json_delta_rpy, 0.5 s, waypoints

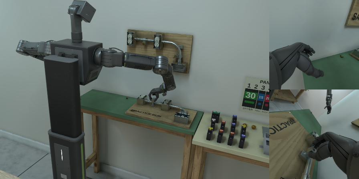R 456 -367 958, 19 19 -96, 1 98 19, 15, tips 12 26 104, 20 53 105, 5 54 105, -8 36 47, -18 35 43. L 432 218 1068, 7 -71 -70, -99 3 -14, 64, tips 13 -1 104, 18 -78 105, 3 -77 105, -11 -78 102, -23 -79 90. Base. Camera -1200 -922 1717, 86 37 -36, 40 -91 3

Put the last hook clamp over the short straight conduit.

{"right": {"position": {"x": -0.9, "y": 0.5, "z": -13.2}, "rotation": {"roll": 0.0, "pitch": -0.7, "yaw": -1.1}, "grip": 0.01, "thumb": {"thumb_x": 0.8, "thumb_y": 13.9, "thumb_z": -4.7}, "index": {"index_x": -0.9, "index_y": -6.4, "index_z": -1.9}, "middle": {"middle_x": -0.4, "middle_y": -6.0, "middle_z": -2.1}, "ring": {"ring_x": -0.1, "ring_y": -0.2, "ring_z": -0.1}, "little": {"little_x": 0.3, "little_y": 0.0, "little_z": -0.1}}, "left": {"position": {"x": 0.0, "y": -0.1, "z": 0.1}, "rotation": {"roll": -0.1, "pitch": 0.0, "yaw": 0.0}, "thumb": {"thumb_x": -0.1, "thumb_y": -0.1, "thumb_z": 0.0}, "index": {"index_x": 0.0, "index_y": 0.2, "index_z": 0.0}, "middle": {"middle_x": 0.0, "middle_y": 0.2, "middle_z": 0.0}, "ring": {"ring_x": 0.0, "ring_y": -0.2, "ring_z": -0.1}, "little": {"little_x": 0.2, "little_y": 0.1, "little_z": 0.6}}}
